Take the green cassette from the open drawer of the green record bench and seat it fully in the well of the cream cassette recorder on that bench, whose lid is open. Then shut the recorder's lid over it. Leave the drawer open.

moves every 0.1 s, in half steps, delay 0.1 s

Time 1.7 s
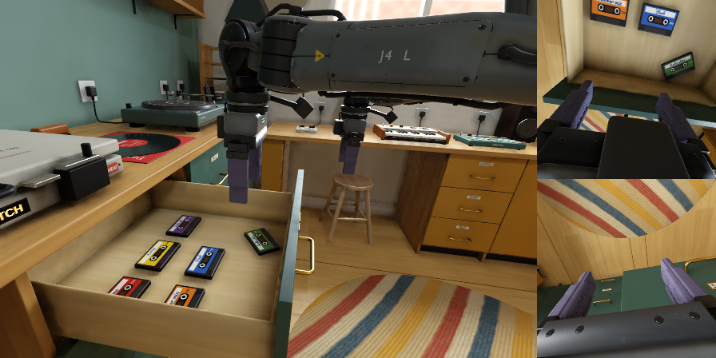C522 R557555417500600500484500401094e639496397 L494547354500600500516500599094e563495295

hold
R486500496500492500500 L511500491
R465498493500478500500 L526502475
R450496487500468500500 L543506458
R445496484500462500497 L556508445
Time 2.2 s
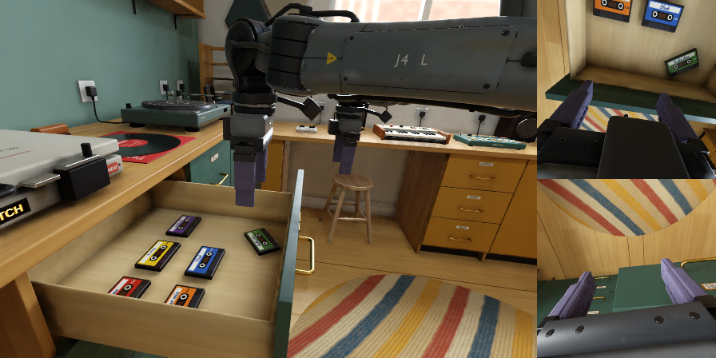C522 R552555415500600500495500400094e636496398 L497547350500600500516500599094e565496293

R444496487500462500500 L564508439
R444496487500464500496 L565508438
R442496486500464500500 L565508440
R443496485500462500500 L566508439
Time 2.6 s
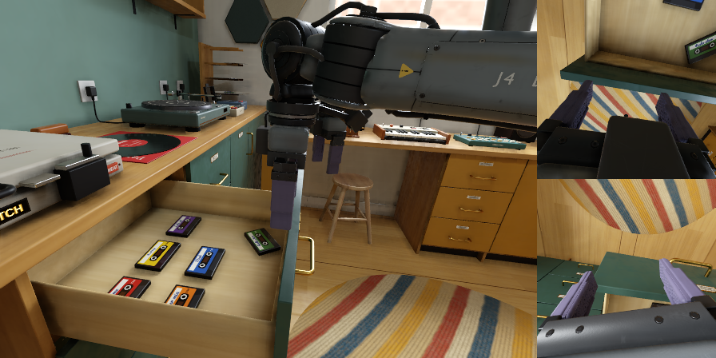C522 R540554412500600500523500403090e627499402 L511548337500600500516500599094e580501282

R443496485498462501500 L565508438
R443496485498464501500 L565508438
R443496485500464500500 L565508438
R444496487500462500497 L565506438
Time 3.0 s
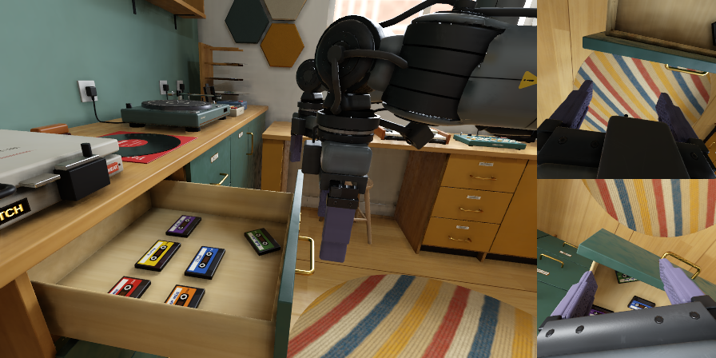C522 R526554409501600500553500415090e613501402 L528550322500600500516500599094e600500267

R444496487500462500500 L565508438
R443496485500464500500 L565508438
R443496485500464503497 L562506443
R444496487500462503500 L556506448
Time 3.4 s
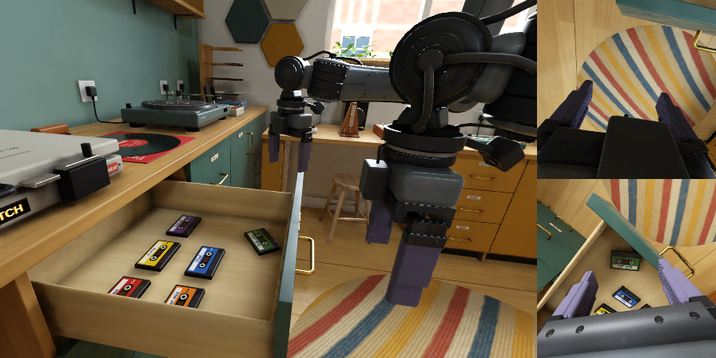C522 R515553406501600500572499431086e604501401 L540551310500600500516500599094e612496258

R448500488500464500500 L545506460
R451504489500464500500 L531504471
R455510490500462500500 L516502484
R464516491500464500497 L505500493
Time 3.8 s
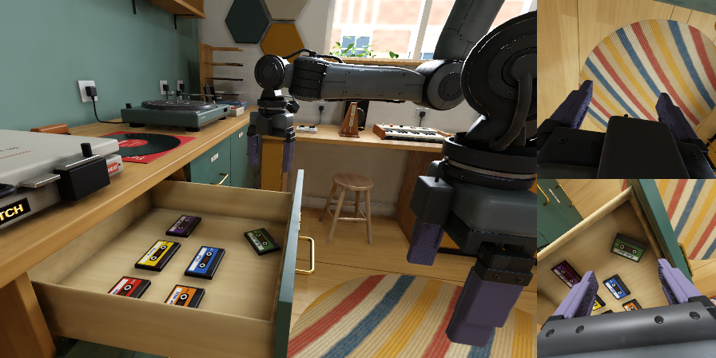C522 R503553403500600500589500455086e594500399 L549552302500600500516500599094e622490251

R470524492500464500500
R475534492500462503500
R484544493500464503500
R491552495500464500500
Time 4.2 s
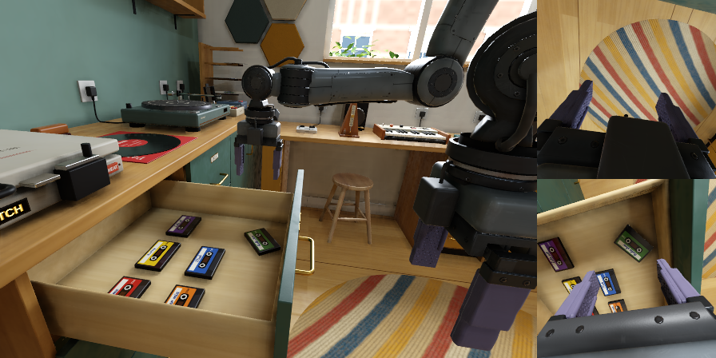C522 R497560401500600500598500482083e587499396 L549552302500600500516500599094e623490250

R495558497500462500500
R503564497500462500500
R509570498498464501500
R508570501498464501500e493498501
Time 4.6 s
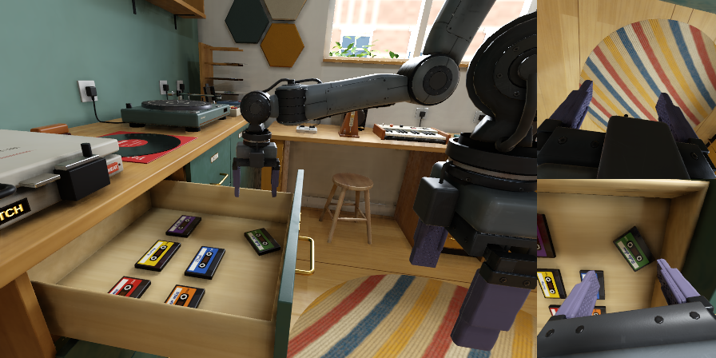C522 R497573400501600500599499510083e585498396 L549552302500600500516500599094e623490250

R507570499501464502500e487496503
R507570496501464502500
R507560499500468500500
R507544502500476500500
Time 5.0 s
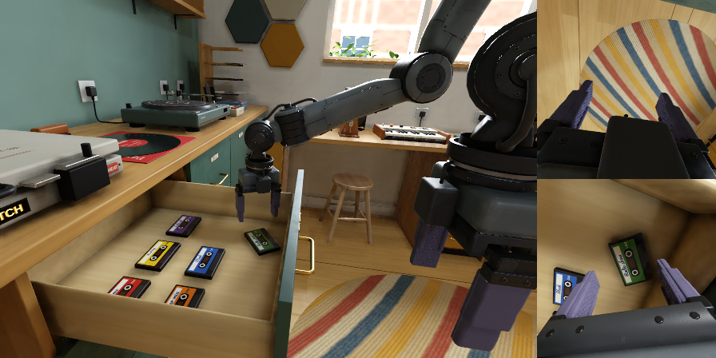C522 R499589400500600500593500537083e582497397 L549552302500600500516500599094e623490250

R503528500498484501500
R502512499
hold
hold
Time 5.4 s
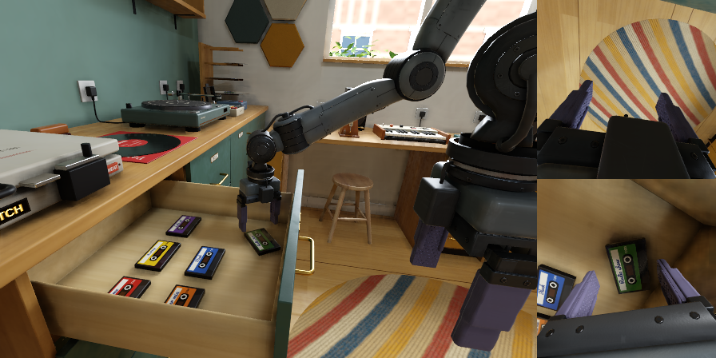C522 R499594400500600500589500546083e579496399 L549552302500600500516500599094e623490250

R500502500
R504518499
R506532498
R506536498
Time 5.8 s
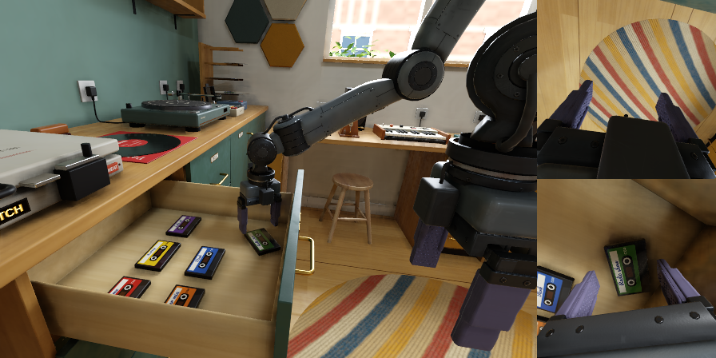C522 R500597400500600500589500546083e578496399 L549552302500600500516500599094e623490250

R503530500
R501526502
R500520500
R500512500
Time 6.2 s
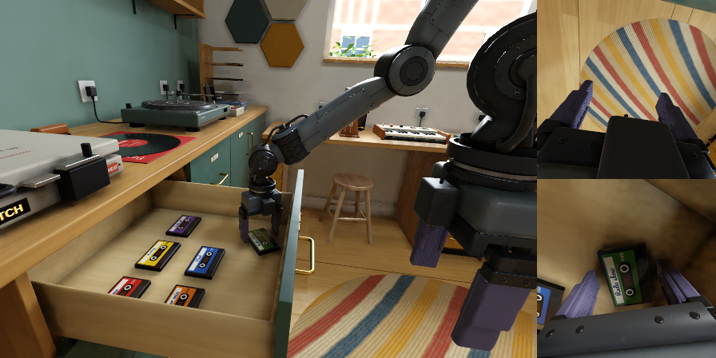C522 R500603400500600499589500546083e573494399 L549552302500600500516500599094e623490250

R500504500
hold
R502500499502500499460
R500500500502500499460
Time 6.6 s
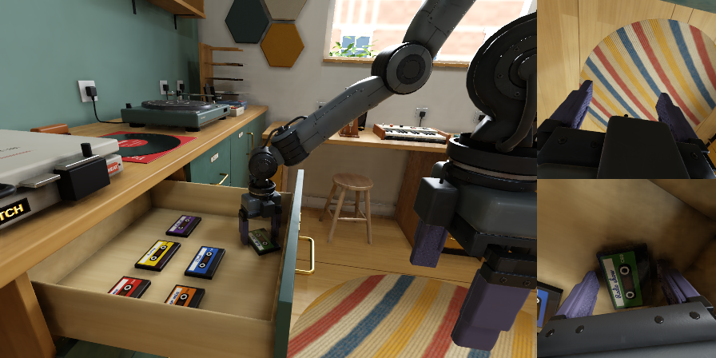C522 R500604400500600500589500546083e572493399 L549552302500600500516500599094e623490250

R500500500500500500460
hold
hold
R500500500500500500460
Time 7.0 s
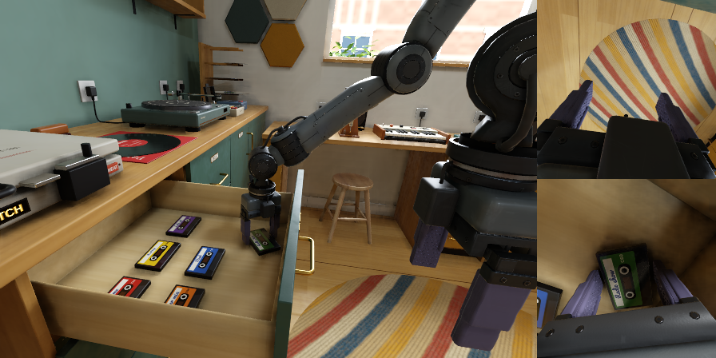C522 R501604400500600500589500545066e571493399 L549552302500600500516500599094e623490250

R500500500500500500490
R500500500500500500490
R500500500500500500490
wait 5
R500476500
R500450500
R501438502
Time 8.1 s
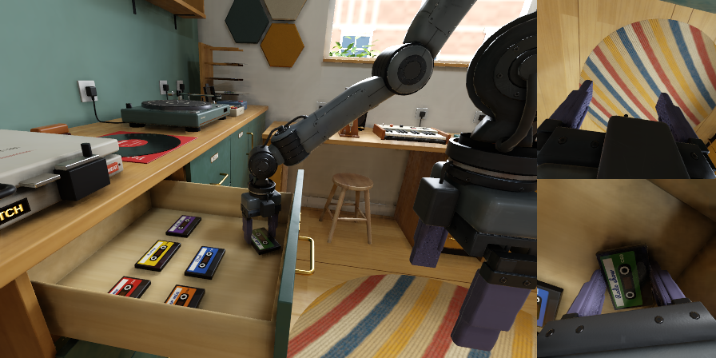C522 R500600400500600500589500546063e577495399 L549552302500600500516500599094e623490250

R500434500
R497430500
R498432501500500500500
R500432500
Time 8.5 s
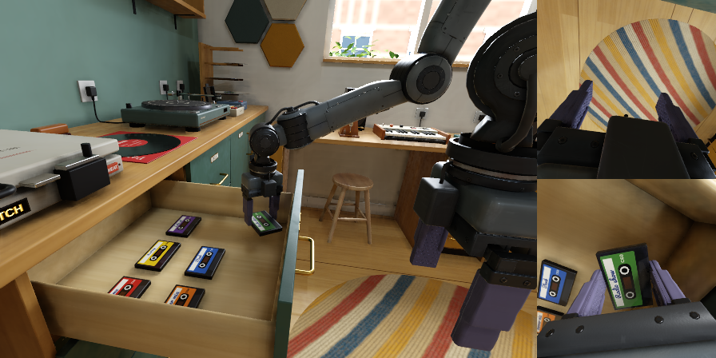C522 R500588400500600500589500546063e584498399 L549552302500600500516500599094e623490250

R500430500
R500422500500506500500
R501412504500514500500 L500500500
R507410520500518500500
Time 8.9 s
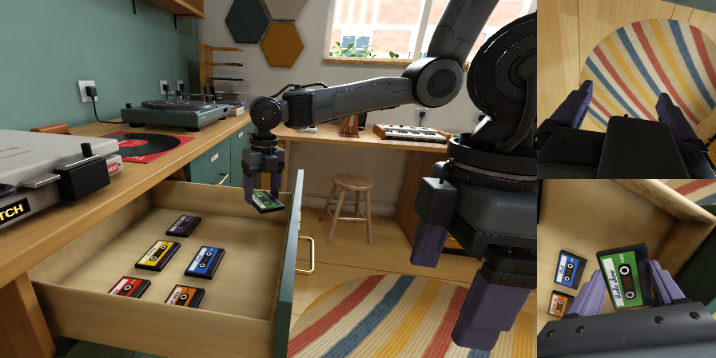C522 R501569400499600500590501543063e590500397 L549552302500600500516500599094e623490250

R512416542499520498500
R521442571500522497500
R527468592502522499500
R532484604500520500500
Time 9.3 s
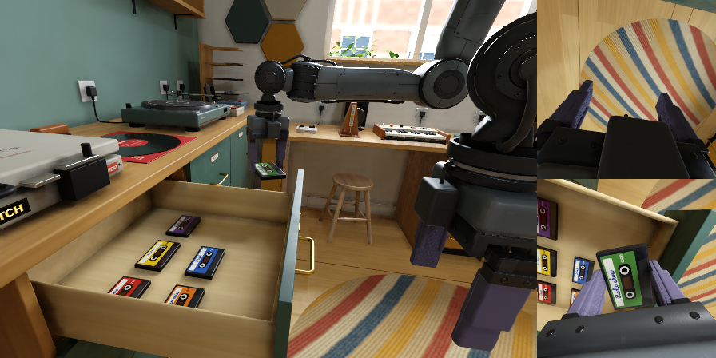C522 R503555409500600500595500530063e593500397 L549552302500600500516500599094e623490250

R532490604500518500500
R532494604502518499500
R532494604502518499500
R532492604500516500500
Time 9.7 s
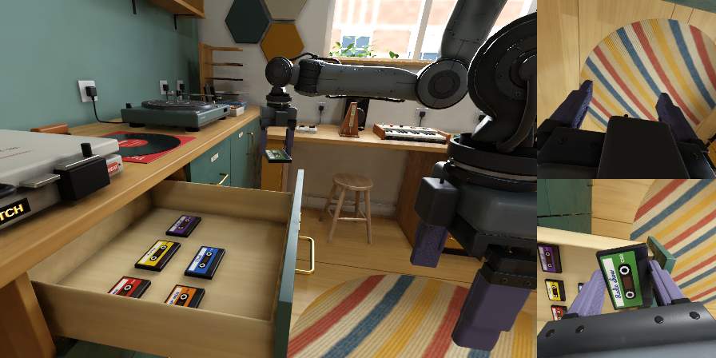C522 R510552432500600500599500516063e594500399 L549552302500600500516500599094e623490250

R531492602500516500500
R532494604502518499500
R532492604502518499500
R532492604501518502500
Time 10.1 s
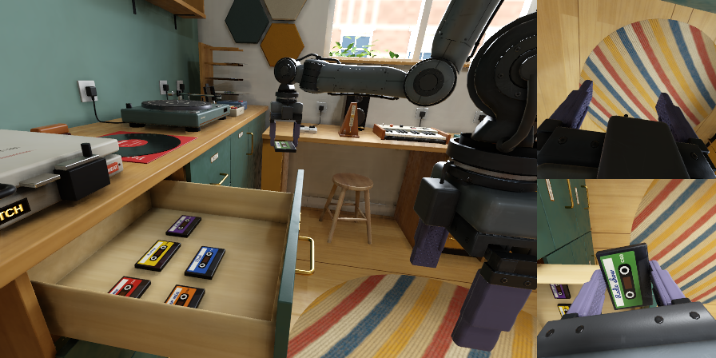C522 R517551454500600500600500503063e592499404 L549552302500600500516500599094e623490250

R531492602501518502500
R529494593500516500500
R524494582502514499500
R518494558502510499500
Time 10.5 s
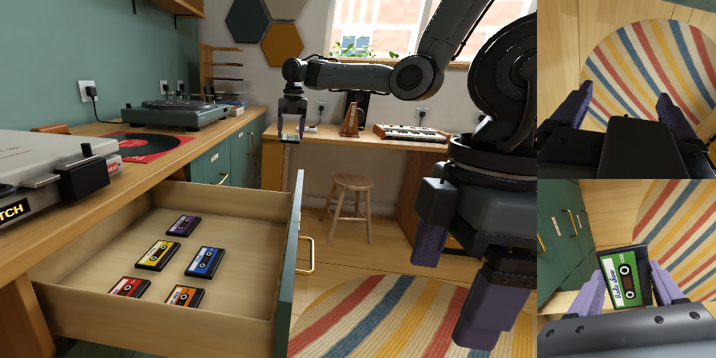C522 R525549479500600499599500488063e587496415 L549552302500600500516500599094e623490250

R512496537500506500500
R507500518
hold
hold
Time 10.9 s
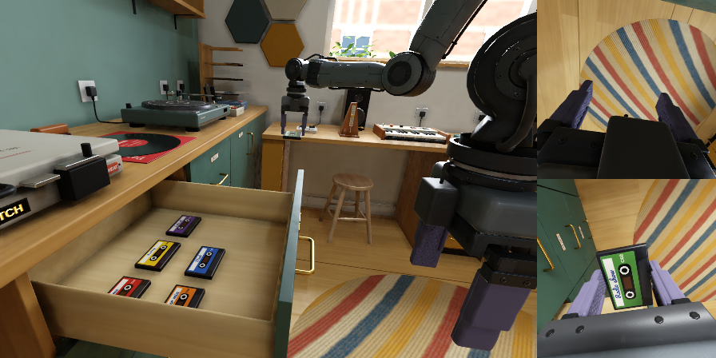C522 R527549486500600500599500484063e586495418 L549552302500600500516500599094e623490250

hold
R500498500
R500492500e502494499 L500492500e500492500
R500480500e502480499 L500480500e500480500
R499468498e500466500 L500468500e500466500
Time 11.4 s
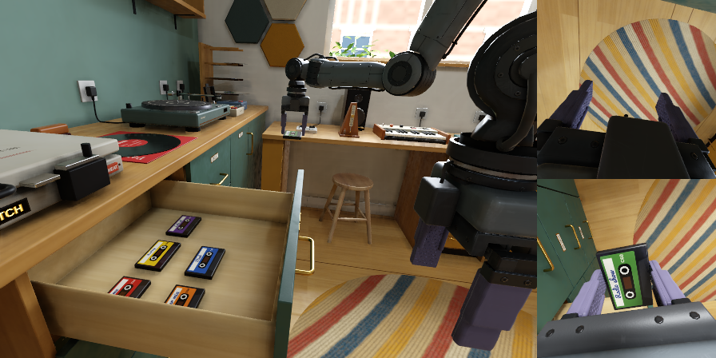C522 R527548486500600500599500485063e587495418 L549552302500600500516500599094e623489250

R500456500e500460500 L500458500e500460500
R500446500e497458500 L500448500e501458502
R500452500e499458498 L500452500e501458502
R500456500e500458500 L500456500e500458500
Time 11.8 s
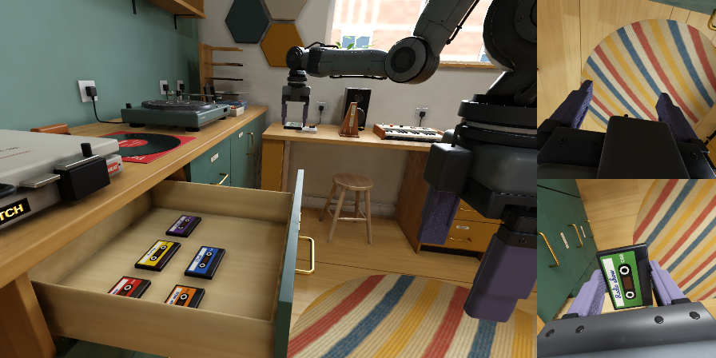C522 R527538485500600500599500485063e586487418 L549542302500600500516500599094e623481250

R500458500e500458500 L500458500e499458498
R500460500e500458500 L500460500e499458498
R500458500e500458500 L500458500e500458500
R500456500e500458500 L500456500e500458500
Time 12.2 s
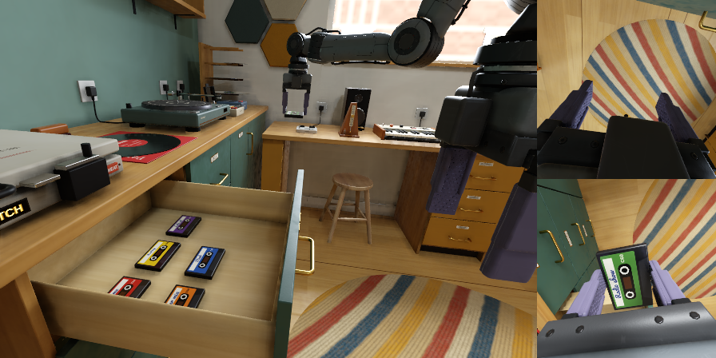C522 R527529485500600500599500485063e586478418 L549533302500600500516500599094e623472250

R498458501e500458500 L500458500e500458500
R500462500e500458500 L500462500e500460500
R500462500e500460500 L500462500e500460500
R500466500e500460500 L500466500e500460500
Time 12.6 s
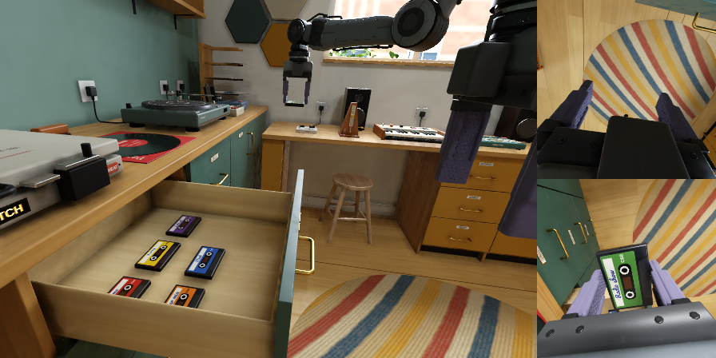C522 R527520486500600500599500485063e586468418 L549524302500600500516500599094e623463250

R500478500e501466502 L500478500e497466500
R500490500e501482502 L500492500
L500498500
hold
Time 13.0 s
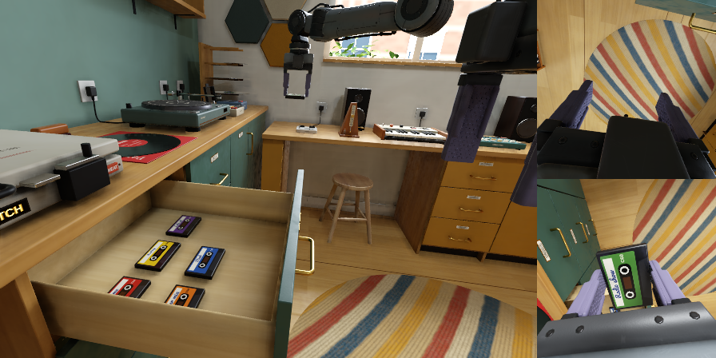C522 R527515486500600500599500485063e587461418 L549519302500600500516500599094e623456250

hold
hold
hold
B502497500
B506492500
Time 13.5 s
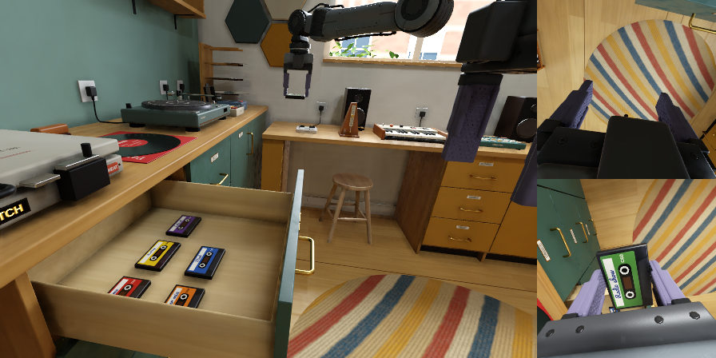C522 R527515485500600500599500485063e587462418 L549519302500600500516500599094e623456250

B510487500
B514482500
B518477500
B522473500
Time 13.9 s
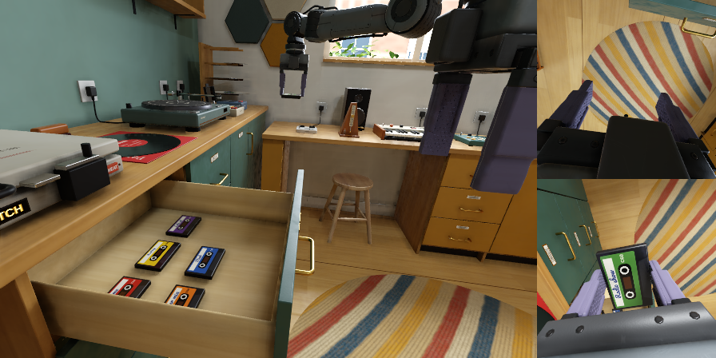C522 R523515492500600500599500485063e584462424 L545519309500600500516500599094e620456256

B526468500
B528464500
B531460500
B534457500
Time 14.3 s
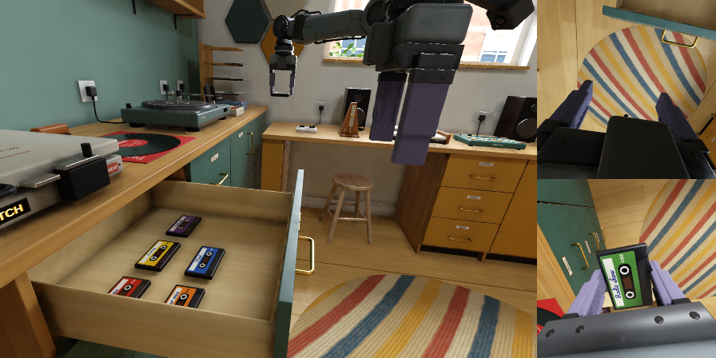C522 R514515509500600500599500485063e575462439 L536519325500600500516500599094e612456271

L498500501 B537454500
B539451501
B540449501
B542447500
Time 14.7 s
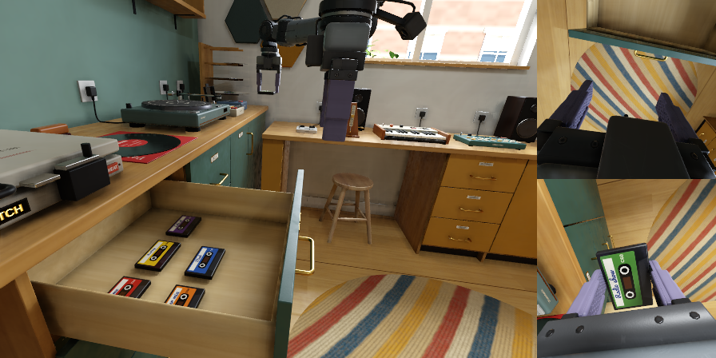C522 R501515532500600500599500485063e562462462 L523519348500600500516500599094e599456294

B543445500
B544444500
B545443500
B545443500
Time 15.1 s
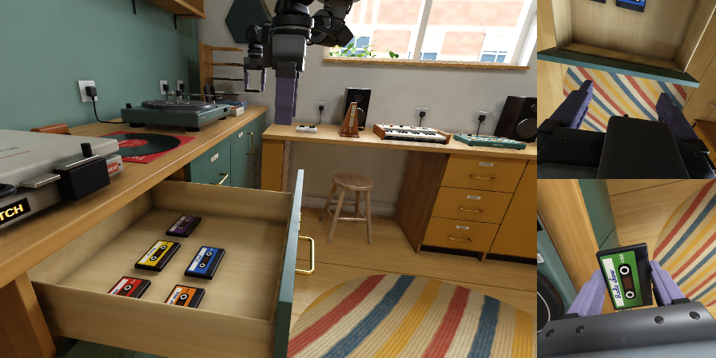C522 R486515559500600500599500485063e548462488 L508519375500600500516500599094e584456320

B544444500
B544445500
B543446500
B541447501
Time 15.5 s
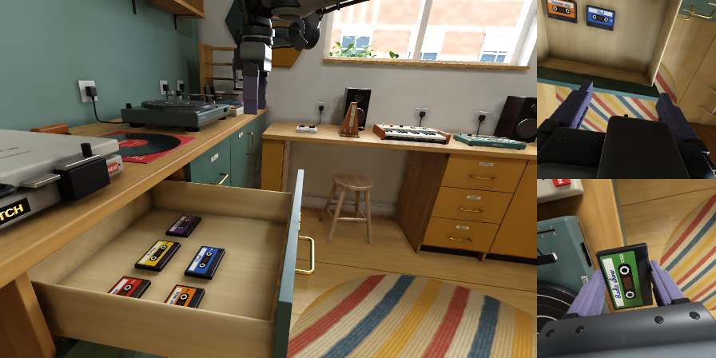C522 R470515587500600500599500485063e532462516 L493519403500600500516500599094e569456348

B539450501
B538452500
B536455500
B533459500
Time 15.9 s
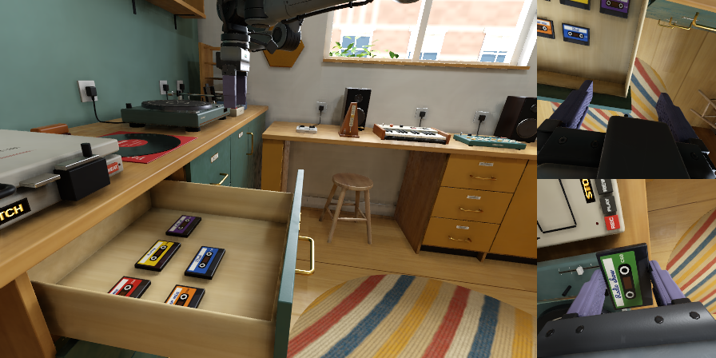C522 R457515611500600500599500485063e518462541 L479519427500600500516500599094e555456373

B529463500
B526466500
B523471500
B520475500
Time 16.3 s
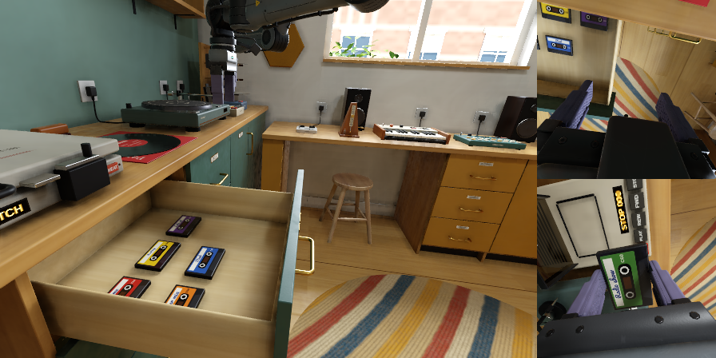C522 R447515629500600500599500485063e508462560 L470519445500600500516500599094e545456392

B516480500
B512485500
B508490500
B504495500
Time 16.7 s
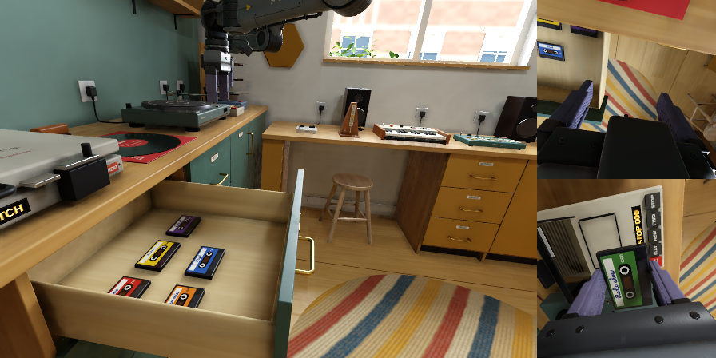C522 R441515638500600500599500485063e502462570 L464519454500600500516500599094e539456402

hold
R502502499
hold
hold
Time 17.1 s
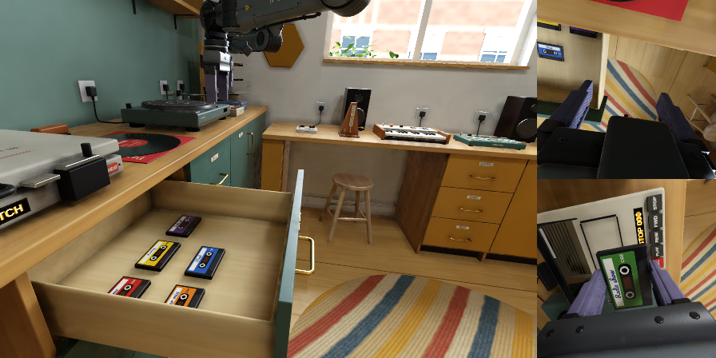C522 R441515638500600500599500485063e501462571 L464519455500600500516500599094e538456403

hold
R498504501
R489522509
R479542518500500503500
R471562527501502504500
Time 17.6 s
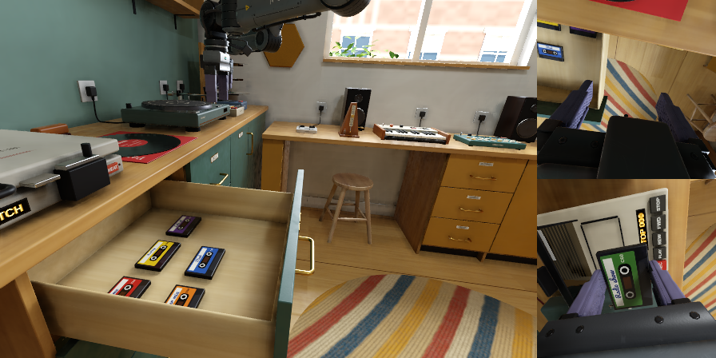C522 R440518640500600500599500485063e501461573 L464519455500600500516500599094e538456403

R466574531502502506500
R469570529502500506500
R475558521
R485548513503500503500
